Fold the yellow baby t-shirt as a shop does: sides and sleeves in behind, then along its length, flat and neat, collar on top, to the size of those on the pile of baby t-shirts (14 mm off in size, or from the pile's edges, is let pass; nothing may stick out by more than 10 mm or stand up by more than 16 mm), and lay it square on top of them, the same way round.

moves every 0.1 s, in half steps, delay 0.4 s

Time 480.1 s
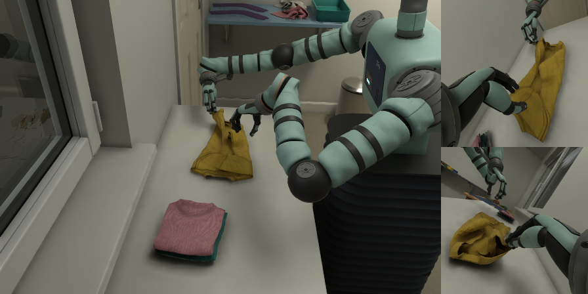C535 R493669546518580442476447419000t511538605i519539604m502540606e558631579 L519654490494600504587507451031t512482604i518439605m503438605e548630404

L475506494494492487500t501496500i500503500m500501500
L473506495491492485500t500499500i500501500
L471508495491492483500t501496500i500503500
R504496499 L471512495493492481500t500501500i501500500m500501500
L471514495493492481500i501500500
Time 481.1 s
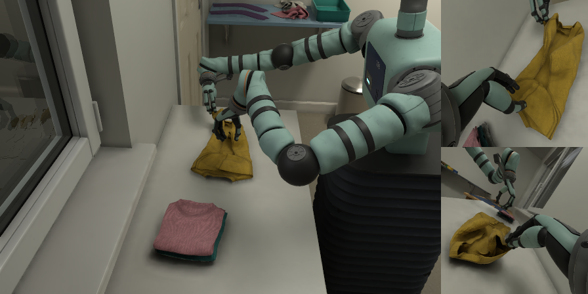C535 R493669546518580442476447419000t511538605i519539604m502540606e558631579 L505659487521597491590477463028t513481604i518441605m503440605e541623413

L478524502492492479500
L482524501493494481500
L488524502495494483500
L494520501496496487500
L500518498498496490500
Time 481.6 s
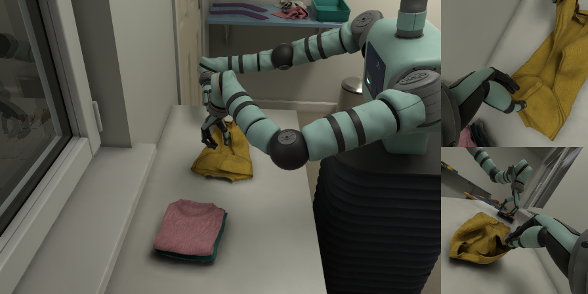C535 R493669546518580442476447419000t511538605i519539604m502540606e558631579 L498666488545588486584453474026t513479604i518442605m503441605e538621424

L502516498499498492500
L504514497499498494500
L504512497499498496500
L504510497
L504506497498500498500
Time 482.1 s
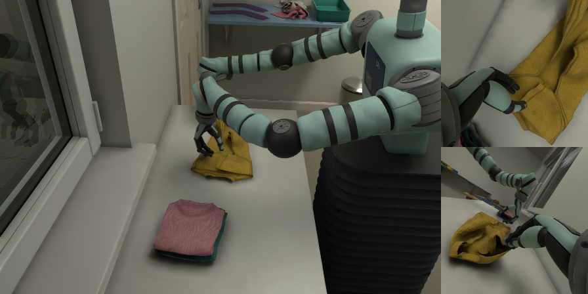C535 R493669546518580442476447419000t511538605i519539604m502540606e558631579 L496673488557581485578441479027t512480604i518441605m503441605e538622432

L502502498
L502498500
hold
hold
hold
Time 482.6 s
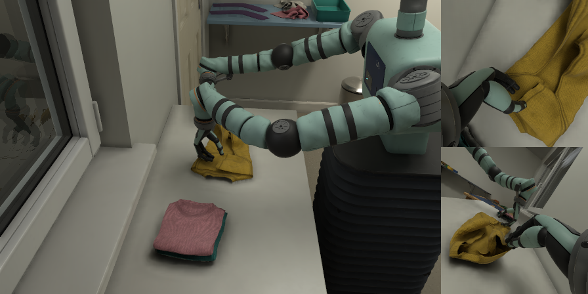C535 R493669546518580442476447419000t511538605i519539604m502540606e558631579 L496675488559579484576439480027t512480604i518441605m503441605e538622434

hold
L504498497502498502500
L508500497503496506500
L509502494501496506500
L507502495501496506500
L510500496
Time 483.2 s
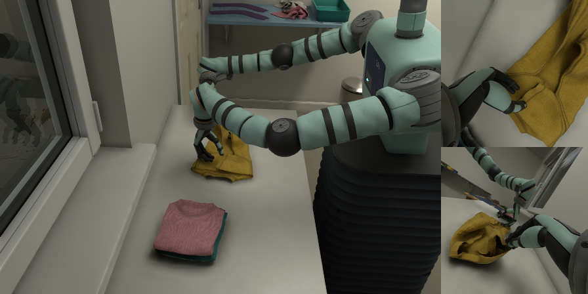C535 R493669546518580442476447419000t511538605i519539604m502540606e558631579 L496676488559579485577439480027t512480604i518441605m503441605e538623434

L510500496500498502500
L511500496
L511500496
L514498498
L516498497
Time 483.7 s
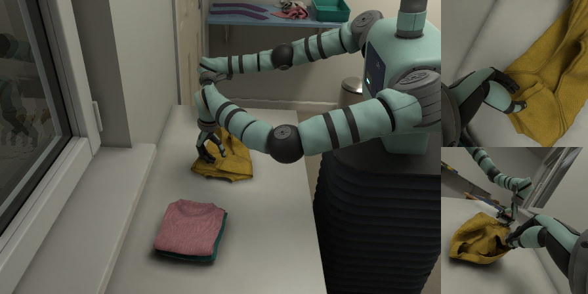C535 R493669546518580442476447419000t511538605i519539604m502540606e558631579 L498677487556582487580443482027t512480604i518441605m503441605e539625430

L516498497
L513498496
L513496496500500498500
L511496496m500499500
L511496496500500498500m500501500
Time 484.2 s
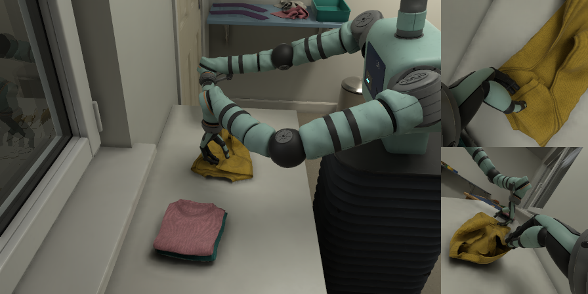C535 R493669546518580442476447419000t511538605i519539604m502540606e558631579 L502678487556582487580443482027t512480604i518441605m503441605e540626427

L511496496499500496500t500499500i500501500m500502500
L511494496t500496499i500502499m500501500
L510494496500500498500t500499500i500501500m500501500
L508496499t501496500i500503500
L504496499t501491498i500505499m500502499
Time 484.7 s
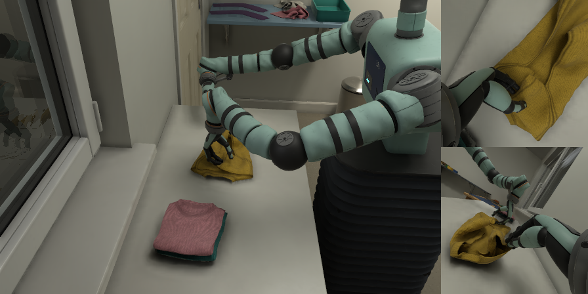C535 R493669546518580442476447419000t511538605i519539604m502540606e558631579 L504677486558581487579441483026t512480604i518442605m503442605e540626425

Lt500501500i500499500m500500501
Lm500500501
Lt499506501m500499501
L506496497502500510500
L508496497506500523500t500502501m500499500
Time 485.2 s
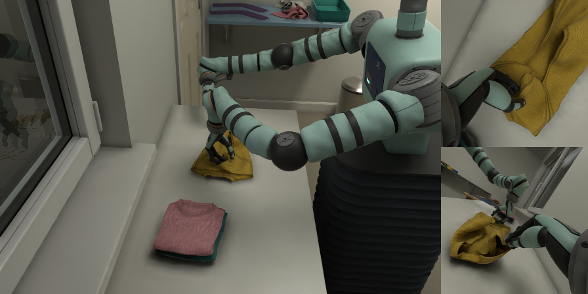C535 R493669546518580442476447419000t511538605i519539604m502540606e558631579 L505677486558580487578440483017t513473603i518446604m504443605e540626425

L510498496508500531500i500499500
L511498496508500531500t500501500
L511500496506500532500
L510500498505500530500t500499500i500501501m500501500e520526474
L508500499506500525500i500501500
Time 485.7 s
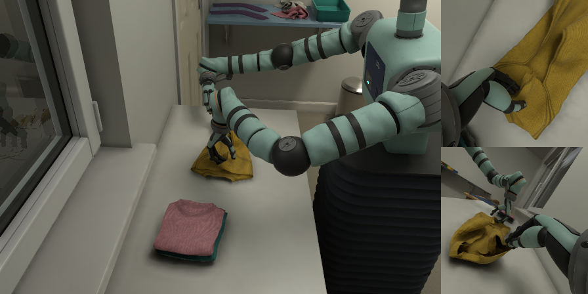C535 R493669546518580442476447419000t511538605i519539604m502540606e558631579 L506677485546588490586453481026t512480605i518442605m503441606e542627419

L508500499506500521500t500498500m500502500
L506498499502500514500t500497499i500503499
L504498499501500508500t501492498i500505499m500503499
Lt501500500i500499500m500501500
Lt500496499i500502500m500502499
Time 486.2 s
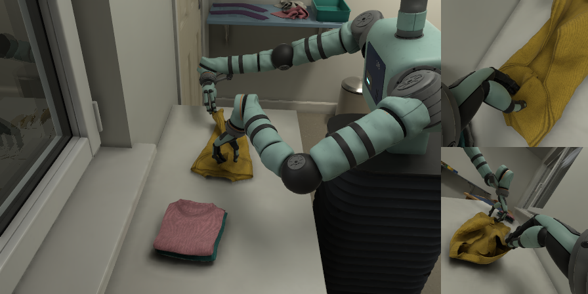C535 R493669546518580442476447419000t511538605i519539604m502540606e558631579 L507678485521598495595479479024t512479605i518443605m503443606e546633412

Lt500503501i500499501m500501500
Lt500501500
Lt500495499i500503499m500502499
Lt500501500i500501500m500499500
Lt500495499i500504499m500501500
Lt500500501i500502501m500502501
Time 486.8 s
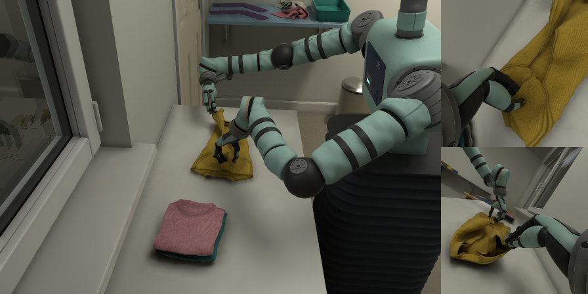C535 R493669546518580442476447419000t511538605i519539604m502540606e558631579 L507678485519598496596481479018t513476604i518445605m504445605e547634411

L500496500t500498500i500501500m500501500
L498496500t500503501
L498496500t500497501i500505500m500505500
Li500504500m500504500
Lt500496500i500505500m500504500
L502498500t500494500i500505500m500505500
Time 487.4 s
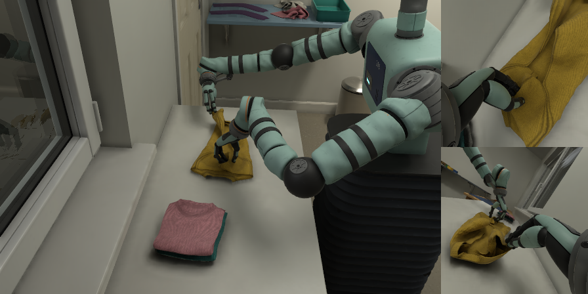C535 R493669546518580442476447419000t511538605i519539604m502540606e558631579 L507678485519598496596481479013t513473604i518448605m504447605e547633412

Li500505500
Lt500495500i500505500m500505500
Lt500494500i500506499m500505500
Lt500493499i500507498m500505500
Lm500506500
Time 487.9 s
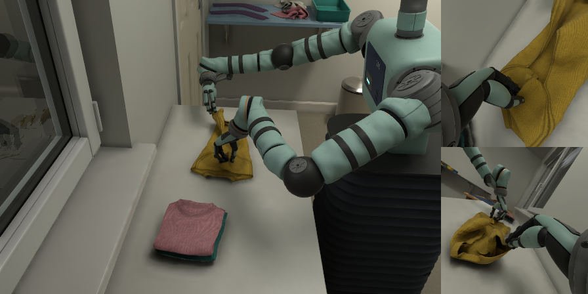C535 R493669546518580442476447419000t511538605i519539604m502540606e558631579 L507678486519598496596481479001t513468605i518454606m504453605e547633412

Lt500492498m500502499
Lt500485495i498509496m500504497
Lt501479492i498513494m501505496
L502492498t502477492i498515494m501506497
L504486497500500502500
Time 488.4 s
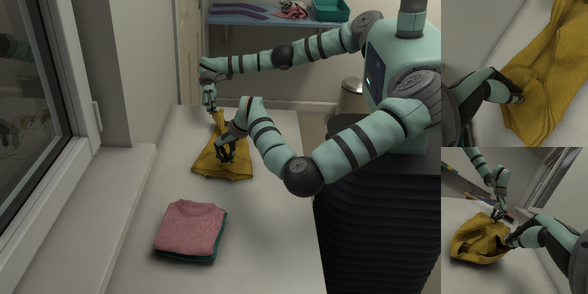C535 R493669546518580442476447419000t511538605i519539604m502540606e558631579 L507678486519598496596481479000t513468606i519456606m503458607e547634412

L506482499501500504500t502478492
L506478499501500506500i500516494
L508476497501500506500t504477492m500507497
L511476496501500506500
L516474497501500506500
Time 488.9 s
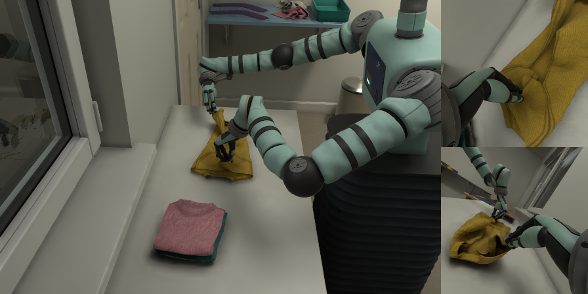C535 R493669546518580442476447419000t511538605i519539604m502540606e558631579 L507677485518598496596482479000t511466606i515456606m504458606e546633411

L518474497501498506500t502476491i497515493m500507496
L522474496501498508500
L524476496501498508500i497516493
L526480495501498508500m502506497
L526482495503500508500
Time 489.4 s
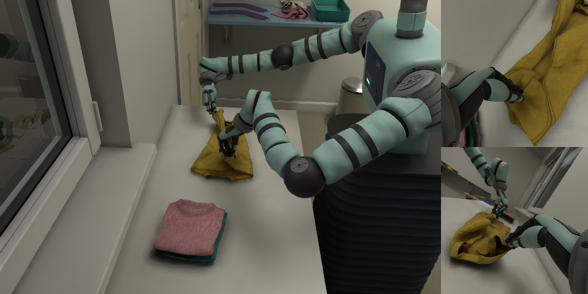C535 R493669546518580442476447419000t511538605i519539604m502540606e558631579 L509671485512599497597488479000t513466606i520457606m503459606e546631409

L524486496503500508500
L524488496501500508500
L524490496501500508500
L522490498501500508500
L518492499501500506500
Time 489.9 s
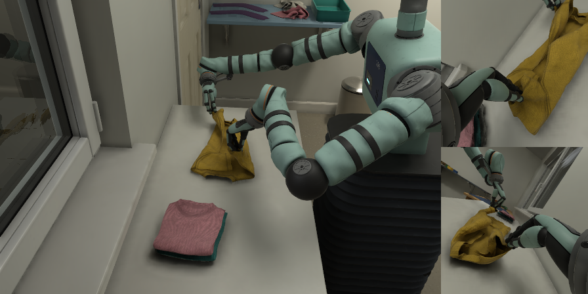C535 R493669546518580442476447419000t511538605i519539604m502540606e558631579 L516666484504600500598496480000t512466606i518457606m503460605e548631406

L516494497501500504500
hold
L504498499500500502500
hold
hold
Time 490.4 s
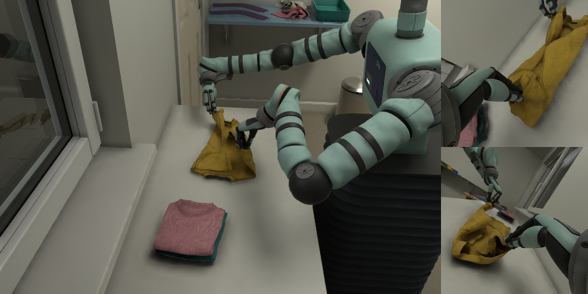C535 R493669546518580442476447419000t511538605i519539604m502540606e558631579 L520664484498600501598503480000t512466606i518457606m503460605e549632404

hold
hold
hold
hold
L504498501
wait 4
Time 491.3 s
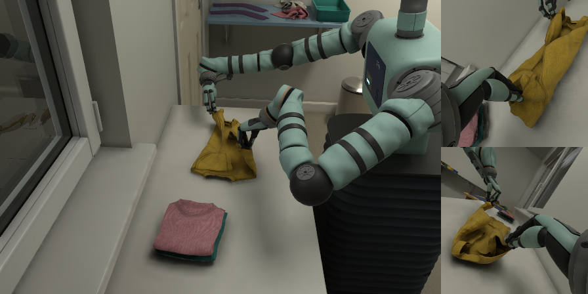C535 R493669546518580442476447419000t511538605i519539604m502540606e558631579 L521664484496600501598504480000t512466606i518457606m503460605e549633404

hold
L506494499
L512490498500500502500
L516488497501500504500
L518488499501500506500
L520488500501500506500
L524488500501500504500
L526490499501500504500
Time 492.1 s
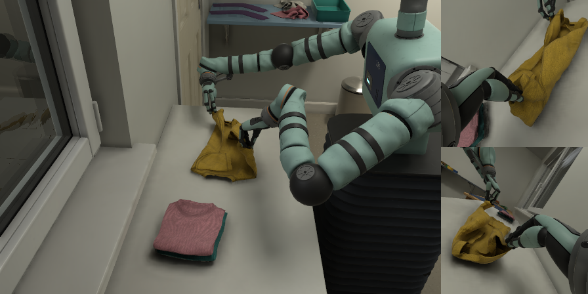C535 R493669546518580442476447419000t511538605i519539604m502540606e558631579 L523663483495600501598505480000t512466606i518457606m503460605e549633404

L527494501501500506500
L531496501501500506500
L533500500501500504500
L535506502501500504500
L537508504501500504500e508516509
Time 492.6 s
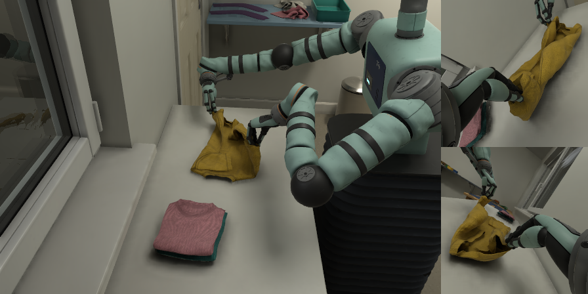C535 R493669546518580442476447419000t511538605i519539604m502540606e558631579 L529661484489599502597511480000t512466606i518457606m503460605e550634405

L535512504501500504500
L533514504501500504500
L533516502501500504500
L531518503
L527522503500500502500
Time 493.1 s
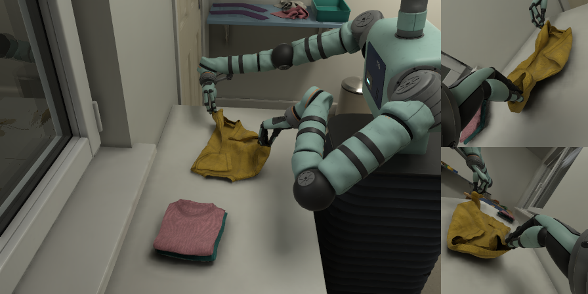C535 R493669546518580442476447419000t511538605i519539604m502540606e558630578 L537663484486599503597515480000t512466606i518457606m503460605e552639407

L525526504
L523526504e507510503
L521524502e502504502
L516520501
L513518502
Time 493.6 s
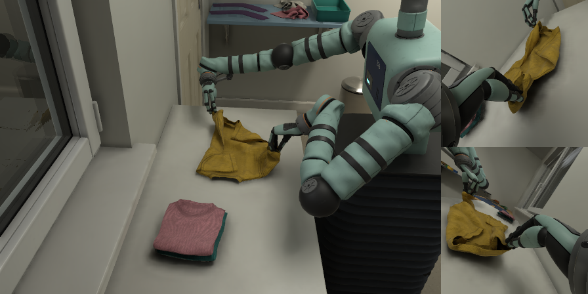C535 R493669546518580442476447419000t511538605i519539604m502540606e558630578 L544670486483599503597517480000t512466606i518457606m503460605e557646408

L511516502500500498500
L508514501499500496500
L506512501499500496500
L506510499
L504504499500500498500
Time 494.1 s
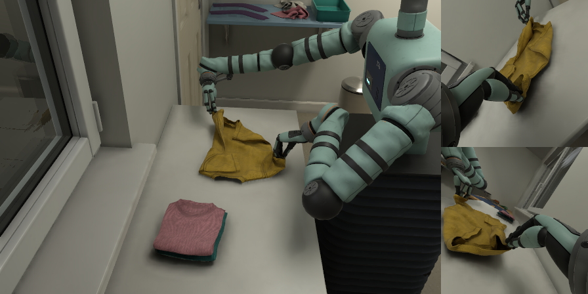C535 R493669546518580442476447419000t511538605i519539604m502540606e558631579 L548677486484599503597516480000t512466606i518457606m503460605e559648409

hold
hold
hold
R504498501500500502500
R505500505499500504500
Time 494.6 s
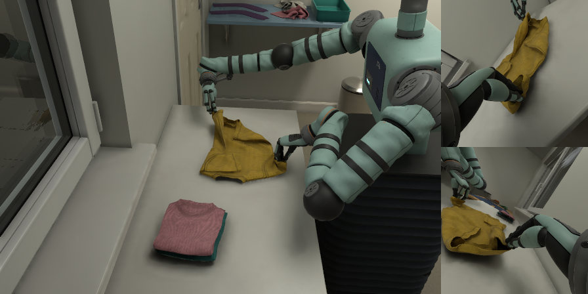C535 R493669546518580442476447419000t511538605i519539604m502540606e558631579 L549679487486599503597514480000t512466606i518457606m503460605e559649409

R506500509499500506500
R506502511499500508500
R508502511498500511500
R508504511496500511500e503510495
R506506513496502511500e501508492
R506508511496502511500
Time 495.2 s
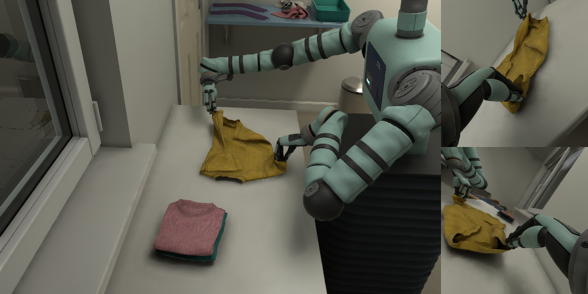C535 R494670548515580442478445419000t511538605i519539604m502540606e558631579 L549679487486599503597514480000t512466606i518457606m503460605e559649409

R508506511496502511500
R510508510496502511500
R510508510494502511500
R510506510494502511500
R512506508495502509500
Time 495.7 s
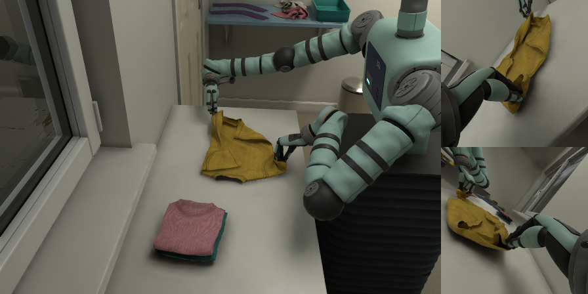C535 R494673551506579439483440422000t511538605i519539604m502540606e560634580 L549679487486599503597514480000t512466606i518457606m503460605e559649409

R511506506495502509500
R509504503495502507500
R508502501497502505500
R506500501
hold
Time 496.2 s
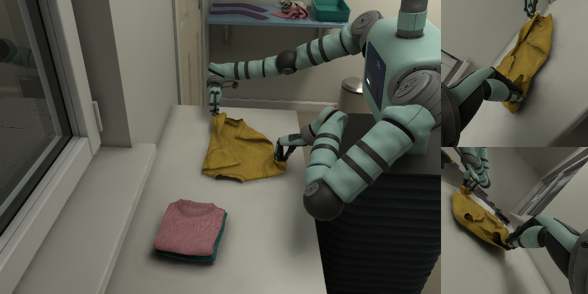C535 R496676554497575434488434426000t511538605i519539604m502540606e563637581 L549679487486599503597514480000t512466606i518457606m503460605e559649409

hold
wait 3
R506494497
hold
hold
hold
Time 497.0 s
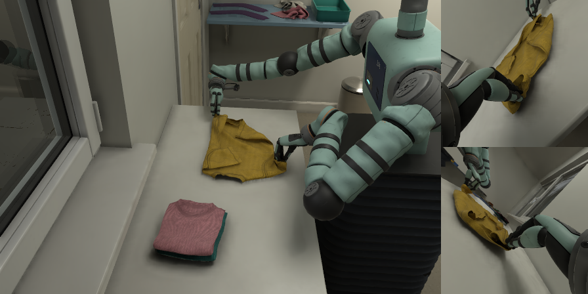C535 R496676555495574433488433426000t511538605i519539604m502540606e564638582 L549679487486599503597514480000t512466606i518457606m503460605e559649409

R506494499498502502500e505510495
R510490498499504504500
R512490500501504504500
R514488502501506506500
R514490500499508506500
